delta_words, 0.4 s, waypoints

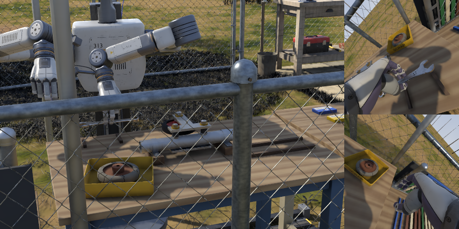R -374 429 1438, 0 100 0, 17 0 -99, 45, tips 15 17 124, 24 76 126, 6 77 125, -10 40 66, -21 39 59. L -241 560 1647, 0 100 0, -35 0 94, 13, tips 14 -33 124, 24 -60 126, 6 -61 126, -11 -43 56, -22 -42 51. Base. Camera 651, -1 31 95, 100 2 0

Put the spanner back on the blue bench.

R right 1 up 1 close 1t500500500i500500500m500500500r500500499l500500499 L left 35 down 54 away 19 ccw 1 close 13t502485495i499508498m500507497r500500500l501501501 B500500500
